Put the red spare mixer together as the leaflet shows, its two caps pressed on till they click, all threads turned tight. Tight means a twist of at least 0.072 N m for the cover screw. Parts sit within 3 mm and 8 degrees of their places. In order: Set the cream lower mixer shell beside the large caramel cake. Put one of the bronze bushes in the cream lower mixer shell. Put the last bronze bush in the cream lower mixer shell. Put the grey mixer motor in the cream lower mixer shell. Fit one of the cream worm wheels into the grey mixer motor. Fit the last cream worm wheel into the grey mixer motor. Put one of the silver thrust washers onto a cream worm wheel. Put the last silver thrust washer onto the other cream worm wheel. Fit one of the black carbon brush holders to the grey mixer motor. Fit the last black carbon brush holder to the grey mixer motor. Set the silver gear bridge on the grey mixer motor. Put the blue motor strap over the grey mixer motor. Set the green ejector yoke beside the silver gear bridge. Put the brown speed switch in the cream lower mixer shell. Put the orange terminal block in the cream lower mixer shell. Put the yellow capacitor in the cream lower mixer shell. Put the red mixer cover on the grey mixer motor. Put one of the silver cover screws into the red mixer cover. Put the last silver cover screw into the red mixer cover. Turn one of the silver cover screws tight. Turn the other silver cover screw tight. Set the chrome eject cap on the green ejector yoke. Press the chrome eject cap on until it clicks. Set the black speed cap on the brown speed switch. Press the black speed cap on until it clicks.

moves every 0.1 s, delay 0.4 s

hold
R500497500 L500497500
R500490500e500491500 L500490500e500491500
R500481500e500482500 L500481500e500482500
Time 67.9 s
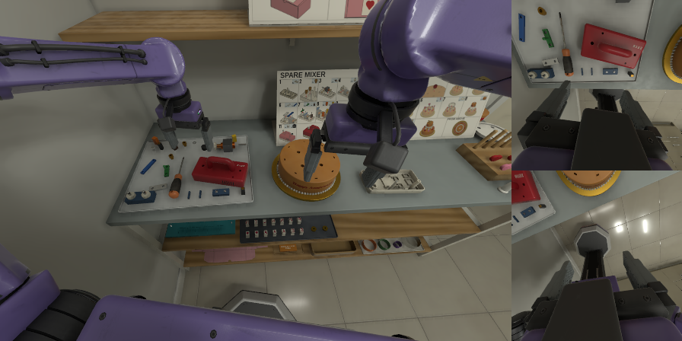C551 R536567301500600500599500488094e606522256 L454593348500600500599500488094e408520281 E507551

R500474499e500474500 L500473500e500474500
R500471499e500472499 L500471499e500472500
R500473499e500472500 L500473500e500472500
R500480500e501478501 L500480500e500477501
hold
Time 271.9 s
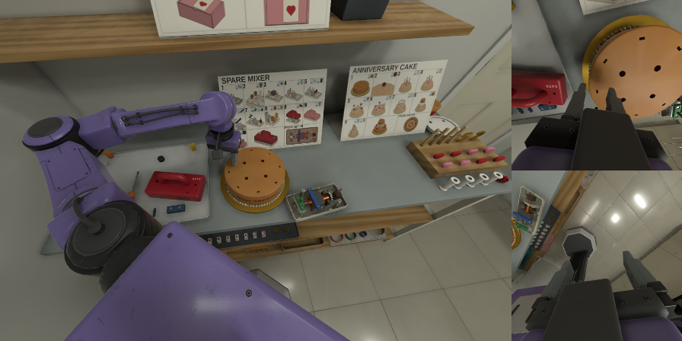C555 R606565254500600500586500448094e619549181 L474628349500600499598500481040e397573319 E531555

Re500499500 L431500515500478501500e481495459
L431500515500478501500
L430500515500478501500
L430500515500479500500
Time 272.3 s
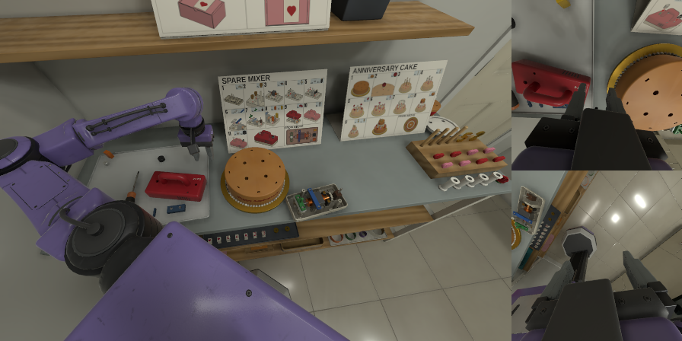C555 R606565254500600500586500449094e620549181 L452628354501600500600499504040e386573304 E531555

L430500514500479500500
L431500514500479501500
L431500514500479501500
L431500515500478501500
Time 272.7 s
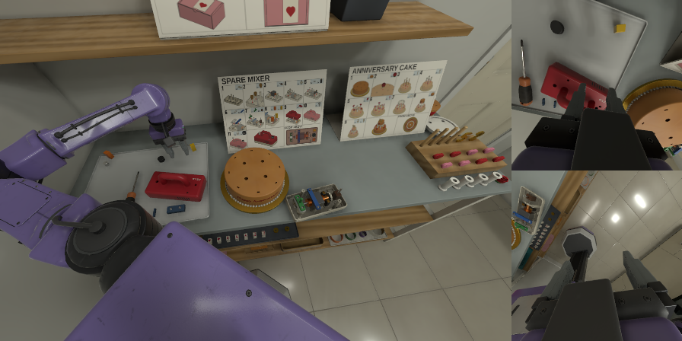C555 R606566254500600500586500449094e619549181 L429628359500600500596500529040e380572291 E531555

L431500515501478501500
L431500515501478501500
L431500515501479501500
L431499515500479500500
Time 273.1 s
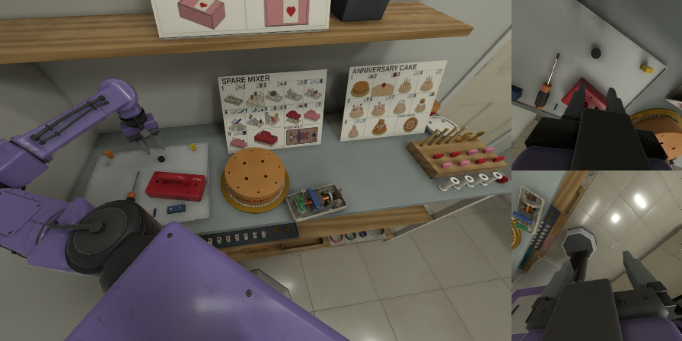C555 R606566254500600500586500449094e619549181 L405628363500600499586500551040e379572285 E531555

L432499515500479500500
L432500515500479501500
L432504515501478501500
L434509515501479501500
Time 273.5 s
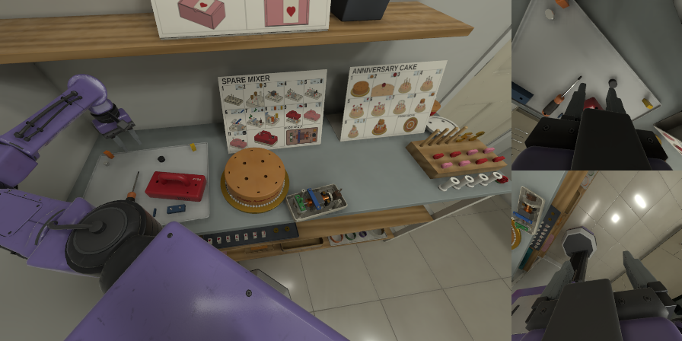C555 R606566254500600500586500448094e619549181 L385628368500600500572500569040e379572284 E531555

L443521513501480501500
L455532511500482501500
L471535507500487502500
L484532505500492502500
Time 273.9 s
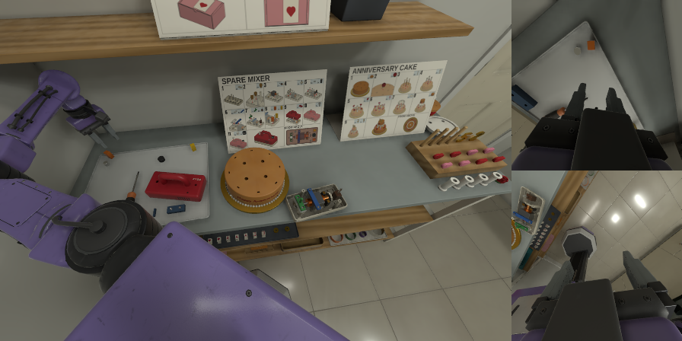C555 R606566254500600500586500449094e619549181 L359629373501600499550500586040e380572291 E531555

L493521503
L498510502501499501500
hold
hold
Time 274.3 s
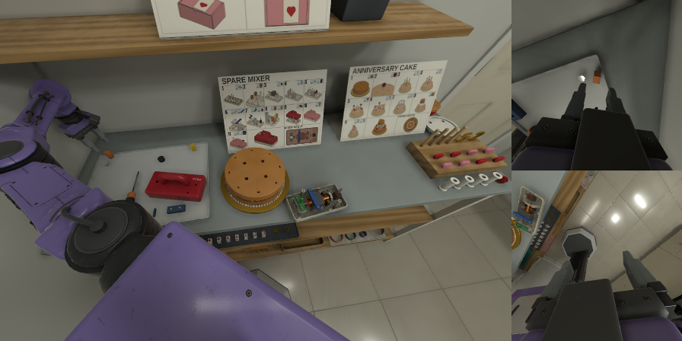C555 R606566254500600500586500449094e620549181 L345639376501600499533500594040e386573303 E531555

hold
L500506500500501500488
L500511500
L500515500500501500500
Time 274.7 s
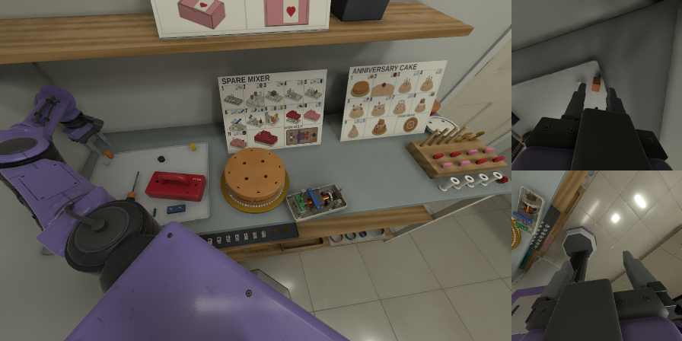C555 R606566254500600500586500448094e619549181 L344642377500600500531500595040e387574306 E531555

L500515500500501500500
L500511499
hold
hold
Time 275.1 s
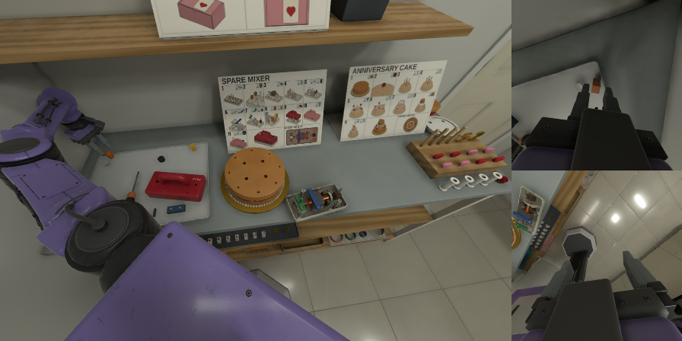C555 R606566254500600500586500448094e619549181 L343645377500600500532500595028e387574306 E531555

L500500500500500500486
hold
hold
L500500500500500500497
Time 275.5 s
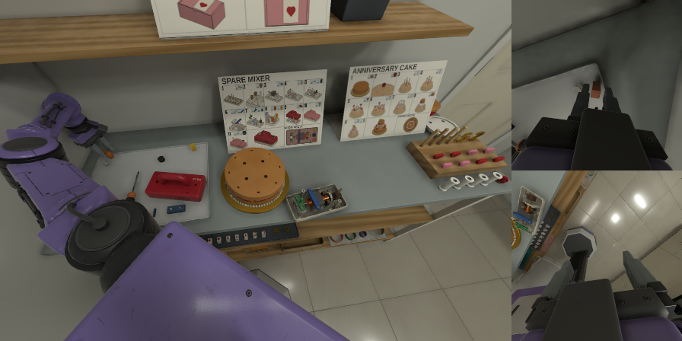C555 R606566254500600500586500448094e619549181 L344648376500600500532500595028e388575307 E531555

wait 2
L500490500
L502481499500502500500
L513476497500507500500
L526476493500514500500
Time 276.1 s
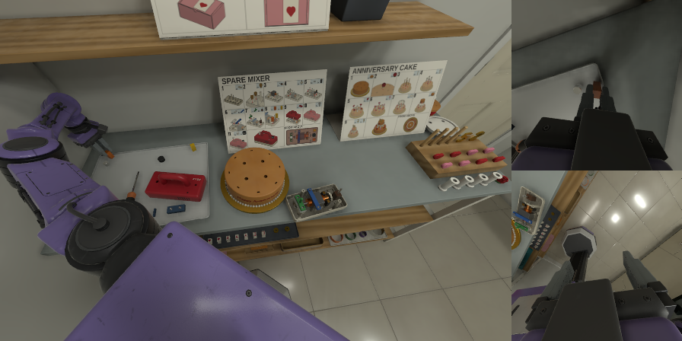C555 R606566254500600500586500448094e619549181 L343648377500600500532500595015e388575308 E531555

L538479490500520500500
L547482488500523500500
L553484486500524500500
L558486485499524500500
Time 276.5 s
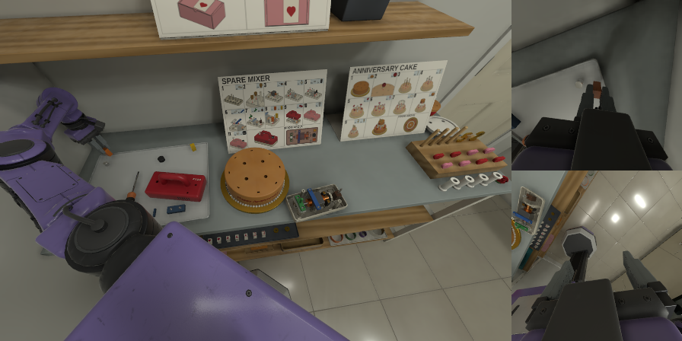C555 R606566254500600500586500448094e619549181 L346643376500600500537500593015e386574305 E531555

L562486484499524500500
L564487484499523500500
L565487484499522500500
L565488483499520499500
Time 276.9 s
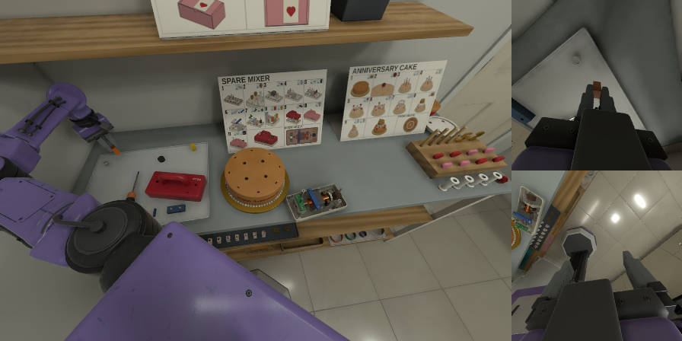C555 R606566254500600500586500448094e619549181 L361637372499600500559500581015e381573292 E531555

L565489483499518499500
L565490483498518500500
L565490484498518500500
L565490484498517500500
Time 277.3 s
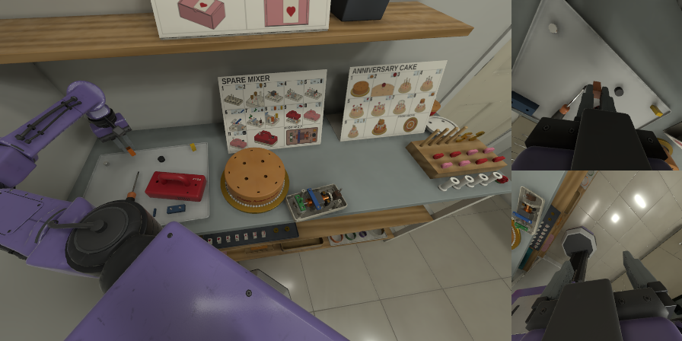C555 R606566254500600500586500448094e619549181 L379633368498600500576501565015e378571284 E531555

L565491484499516499500
L565492483499516500500
L566492483499517500500
L565492483499517500500
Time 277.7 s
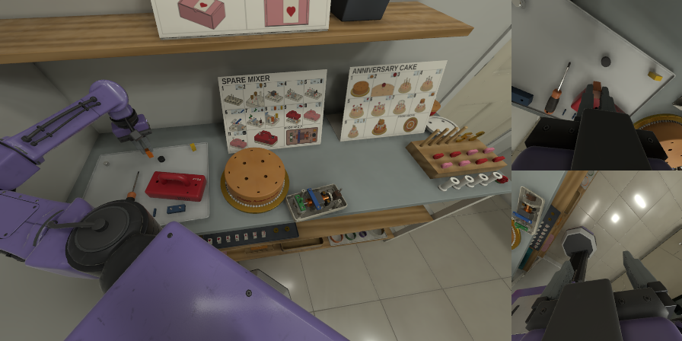C555 R606566254500600500586500448094e619549181 L403628362498600500589502545015e378570282 E531555

L565493484499517500500
L565494484499517500500
L565494484500517500500
L565494484500517500500
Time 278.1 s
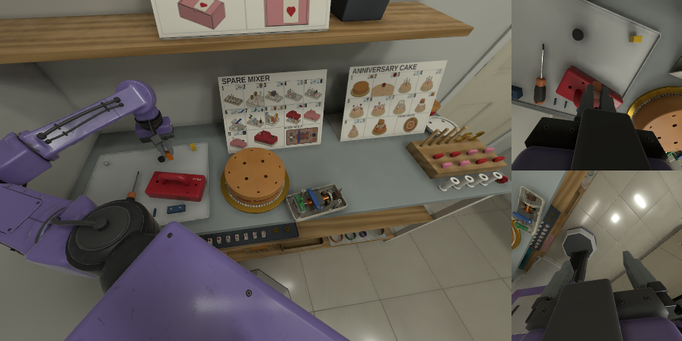C555 R606566254500600500586500448094e619549181 L422626357497600500595503530015e379569286 E531555

L564494484500517500500
L564495484500517500500
L565496484500517500500
L565496484500517500500
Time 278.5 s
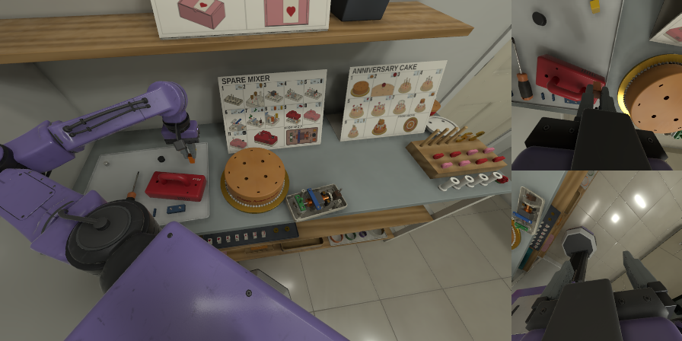C555 R606566254500600500586500448094e619549181 L446623351496600500600504508015e383570297 E531555

L565497483500517500500
L565497484500516500500
L564498484500516500500e552506541
L564498484500516500500e557506538
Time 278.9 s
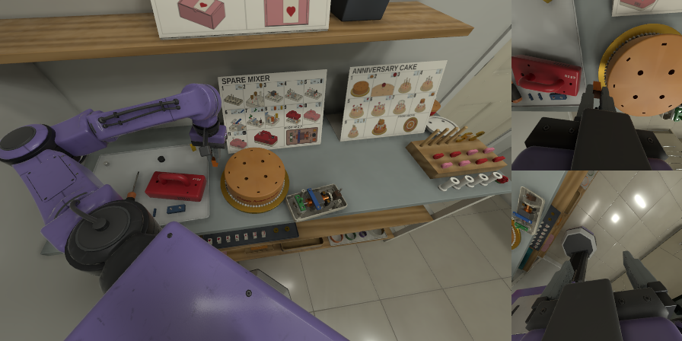C555 R606566254500600500586500448094e619549181 L465622347496600501600504491015e391572312 E531555

L565499484500516500500e561505534
L565500484500517500500e564502529
L565500484500517500500e565503523
L565501484500517500500e564502518
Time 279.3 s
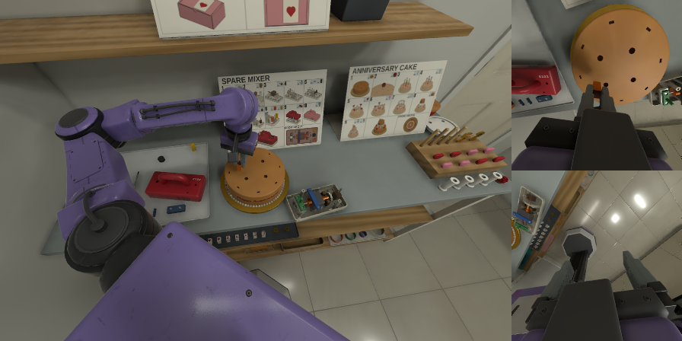C555 R606566254500600500586500448094e619549181 L490621341495600502595505470015e407573328 E531555

L565501484500517499500e565504512
L565503484501517499500e565505507
L565503484501518500500e567508501
L565504485501519500500e567509496
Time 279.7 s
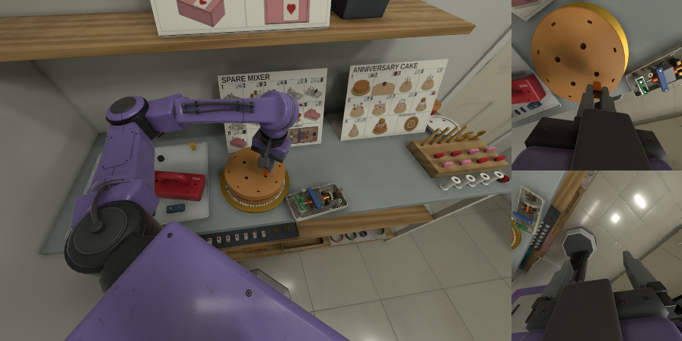C555 R606565254500600500586500448094e619548181 L509619336495600502589506454015e428574338 E531555

L565505484500520500500e565509491
L564506485500521499500e563512486
L563506485500523499500e559512482
L560506486501524499500e556513478
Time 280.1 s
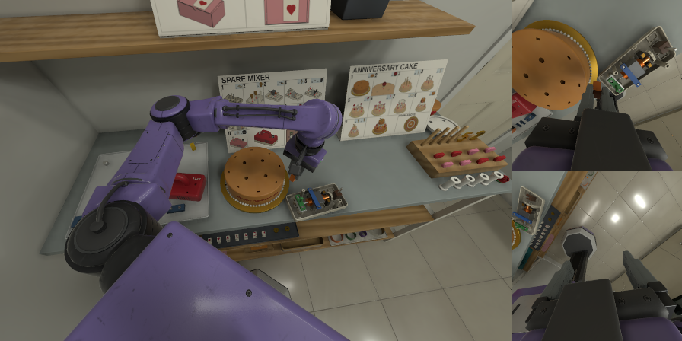C555 R606565254500600500586500449094e619549181 L533621330495600504576507436015e451576342 E531555

L557506487501525499500e552513475
L552507488501525499500e547510474
L544508490500522499500e540510475
L535507493500518499500e529508479
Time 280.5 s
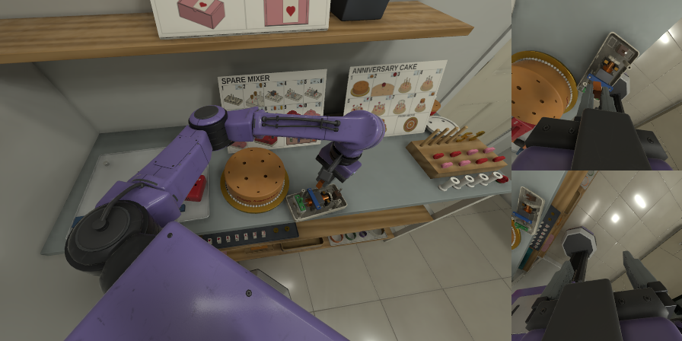C555 R606565254500600500586500449094e619549181 L554623325495600505558506419015e472579338 E531555

L521506497e518507486
L510503500
L503501501501502499500
hold
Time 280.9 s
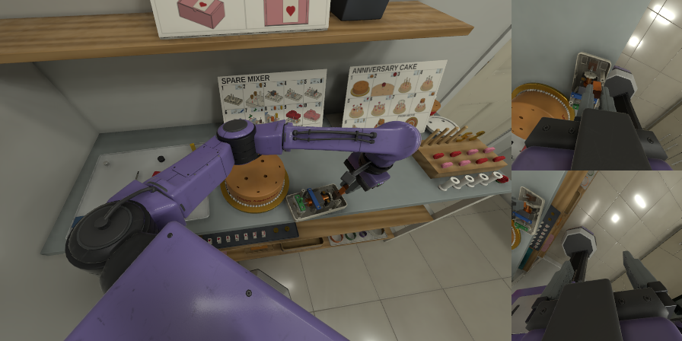C555 R606565254500600500586500448094e619549181 L571625321497600506534507406015e489582329 E531555

hold
hold
L498510500
L497520500499500501500
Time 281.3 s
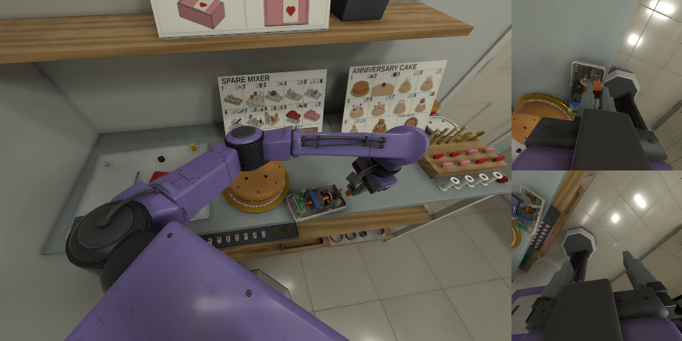C555 R606566254500600500586500449094e619549181 L575626320498600506528507404015e494584326 E531555

L497529500e498517498
L499533500e499520496
L500534500e499521495
L500532499e499519495
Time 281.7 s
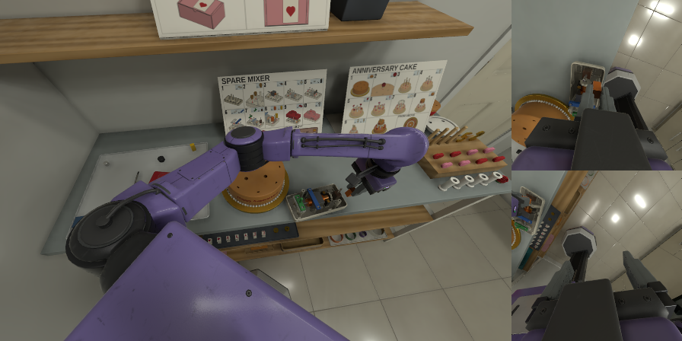C555 R606566254500600500586500449094e619549181 L575628320498600507527507404015e494584326 E531555

L500526499
L500520499
L500513501
L501509501
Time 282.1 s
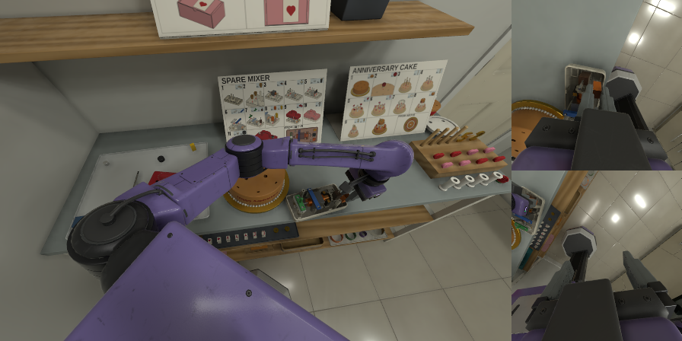C555 R606565254500600500586500448094e619549181 L575638320497600506527507404015e493590325 E531555

L502506502
L502504501
L501503501
L500502500
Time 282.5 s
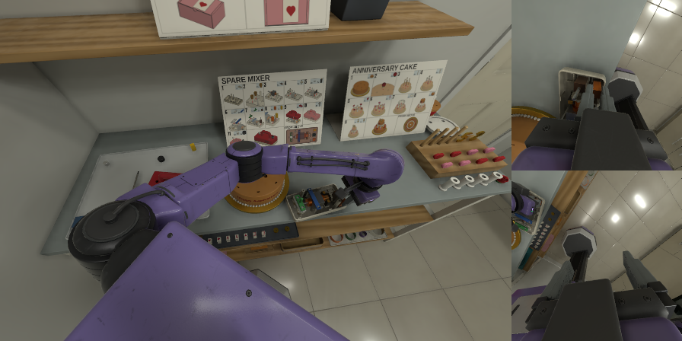C555 R606565254500600500586500448094e619549181 L575645320497600506527507404015e493594323 E531555

hold
L500501500
hold
hold
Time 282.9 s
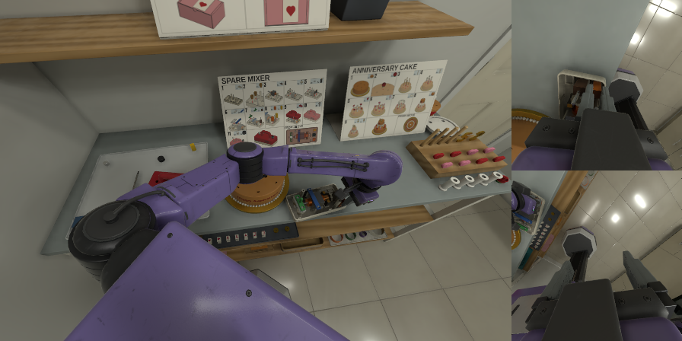C555 R606565254500600500586500448094e619549181 L575646321497600506527507404015e493594323 E531555

hold
hold
L499501500
hold
L499502500
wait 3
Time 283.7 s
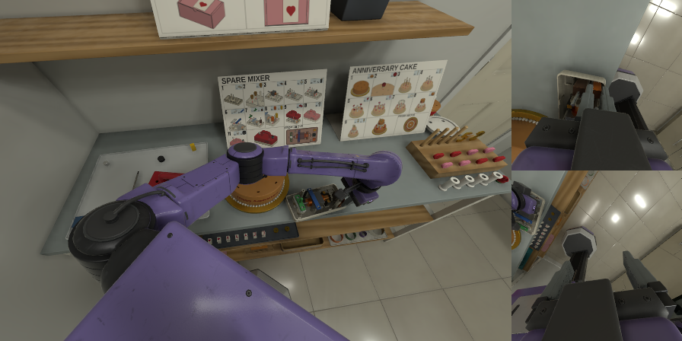C555 R606565254500600500586500448094e619549181 L576647320498600506527507404015e493595323 E531555

L500500500500500500504
hold
L500499500
L500497500
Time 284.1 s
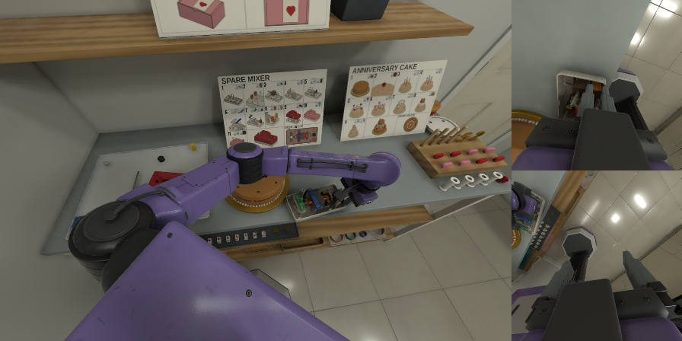C555 R606565254500600500586500448094e619549181 L575647321497600506527507404015e493595323 E531555

L500493500
L500484500
L500475500e501489503
L500464500e502484504
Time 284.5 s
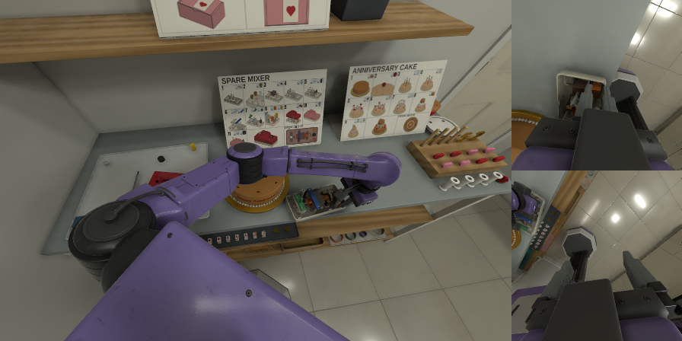C555 R606565254500600500586500448094e619549181 L575647321497600506527507404019e493595323 E531555

L498458500e500480506
L489459505500503500500e492481512
L477466510500506500500e481486518
L462479518500511500500e464497524
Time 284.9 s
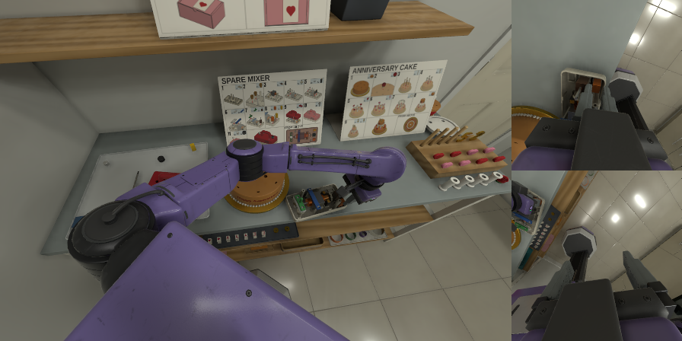C555 R606565254500600500586500448094e619549181 L575643321498600506527507404019e493593324 E531555

L449489524499514500523e452503527
L440497528499515501500e442509526
L437500529499516501500e437509523
L436501529499516501500e436509518
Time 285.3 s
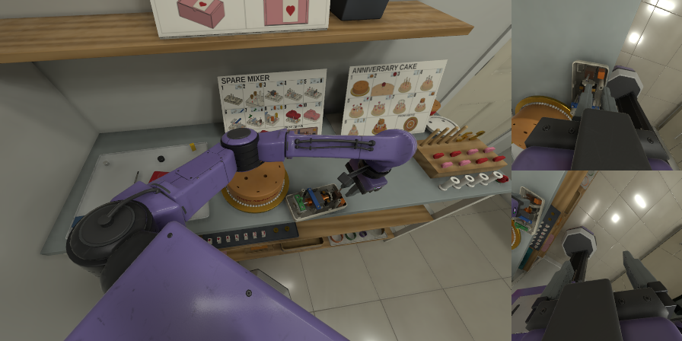C555 R606565254500600500586500448094e619549181 L571629322498600507523507403019e491587327 E531555

L436501529499517501500e436508513
L436501529499517501500e437510507
L435501529499516501500e436507503
L435501529499516501500e437507498
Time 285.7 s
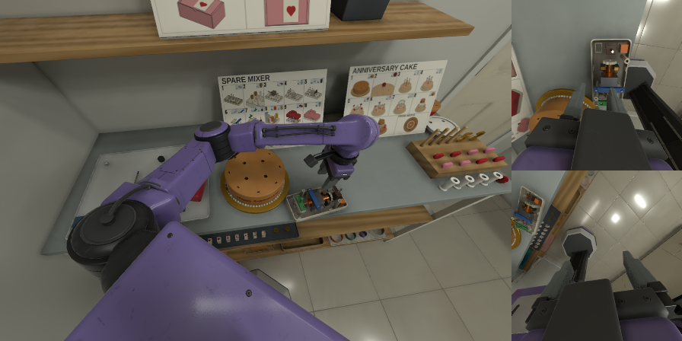C555 R606565254500600500586500449094e619549181 L552627331500600506506506400042e474589336 E531555

L435501530499516501500e438505494
L436501530499517501500
L436501529499517501500
L436501529499517501500e440489485
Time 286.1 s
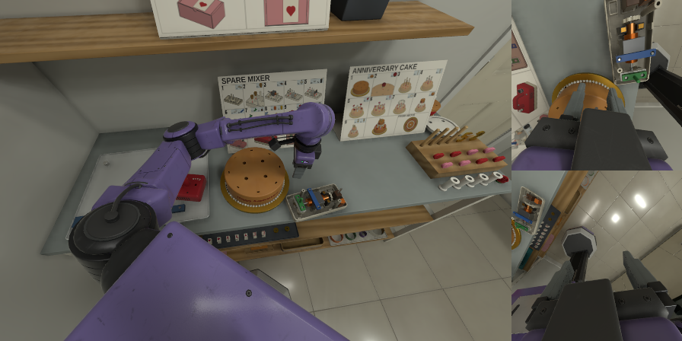C555 R606565254500600500586500449094e619549181 L531627341501600505487505401042e452592339 E531555

L435501529499516501500e443481483
L436500529499516501500e445479480
L436500529499516501500e450476478
L437500529499516501500
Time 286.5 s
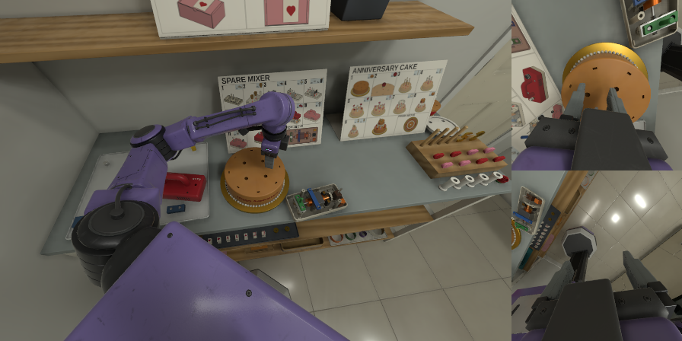C555 R606565254500600500586500448094e619549181 L513627349502600504471504405042e431593336 E531555

L437500529500516501500
L437500529500516501500
L436500529500516501500
L436500529499517501500
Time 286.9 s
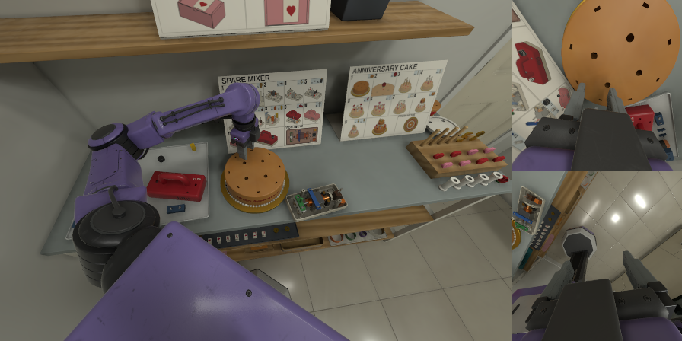C555 R606565254500600500586500448094e619549181 L489627360502600502451503413042e413587330 E531555

L436500529499517501500
L437500529500517501500
L437500529500516501500
L438504528500516501500
